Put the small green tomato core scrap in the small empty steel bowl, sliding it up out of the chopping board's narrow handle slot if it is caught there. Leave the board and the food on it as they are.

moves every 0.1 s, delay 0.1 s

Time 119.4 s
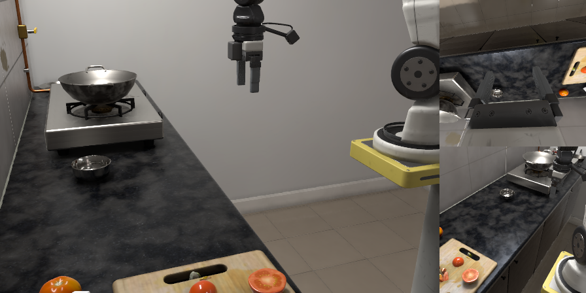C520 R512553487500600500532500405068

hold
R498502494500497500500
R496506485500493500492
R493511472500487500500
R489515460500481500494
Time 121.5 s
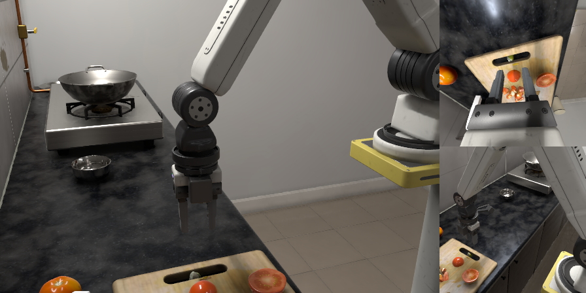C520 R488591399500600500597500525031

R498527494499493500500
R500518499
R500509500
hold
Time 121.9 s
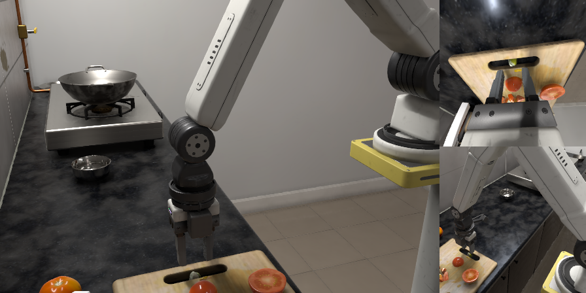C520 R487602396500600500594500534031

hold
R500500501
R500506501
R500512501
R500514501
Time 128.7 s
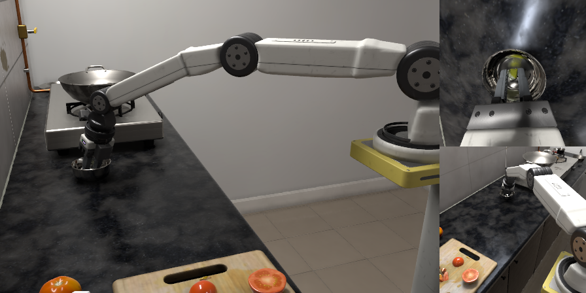C520 R417608498468594513570514570026

hold
R500499500
R503492499
R506482498500500500506
R510471496
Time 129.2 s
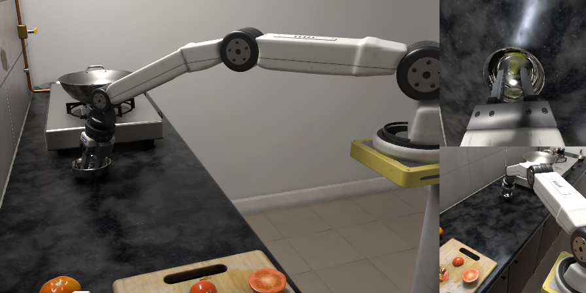C520 R418606497468594513570514570027

R513463495499500500531
R514459495
R513461495500500500514
R510469496
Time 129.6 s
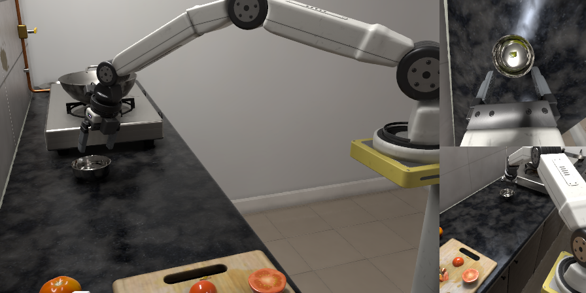C520 R423590495468594512570515570068

R507479497
R504490498
hold
hold
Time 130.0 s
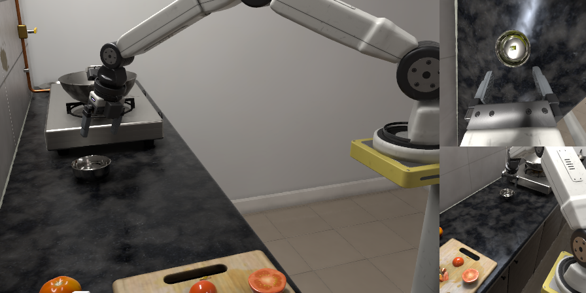C520 R426582494468594512570515570068

hold
hold
hold
hold
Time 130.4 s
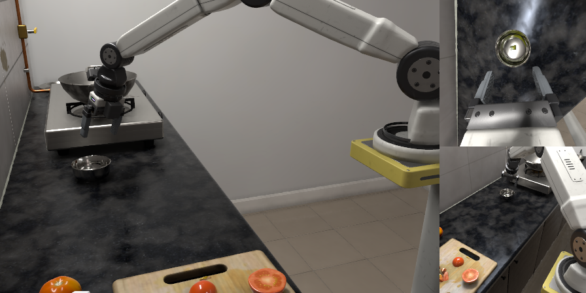C520 R426582494468594512570515570068

hold
hold
hold
hold
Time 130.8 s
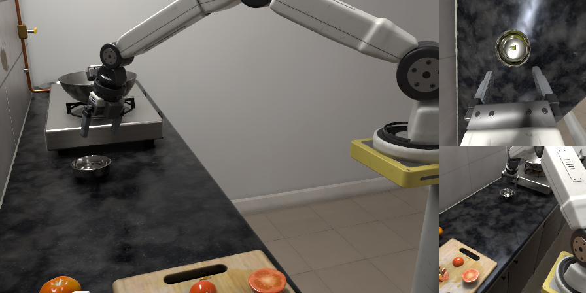C520 R426582494468594512570515570068

done
